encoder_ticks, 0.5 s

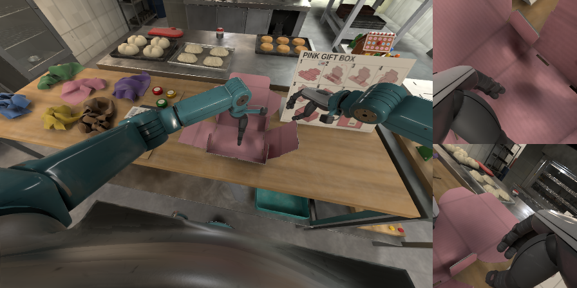R joints 82 57 -87 106 56 -35 42, 560 -186 168, 18 24 -95, 88 38 27, 31, tips 15 24 125, 21 70 125, 4 70 125. L joints 64 5 -65 69 48 -85 54, 505 -18 49, -43 -10 -90, -90 8 43, 96, tips 15 12 123, 21 -104 125, 4 -106 125. Torso joints 349. Base. Camera 123 14 542, 54 11 -83, 19 -98 0
2983,2697,1059,3258,2681,1647,2524,31,15,24,125,21,70,125,4,70,125,2776,2102,1308,2838,2590,1086,2667,96,15,12,123,21,-104,125,4,-106,125,349,0,0,2048

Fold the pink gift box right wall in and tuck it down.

2819,2673,1318,3303,2892,1392,2050,32,16,24,125,21,70,125,4,70,125,2778,2102,1309,2841,2590,1082,2668,96,15,12,123,21,-106,125,4,-107,125,347,0,0,2048
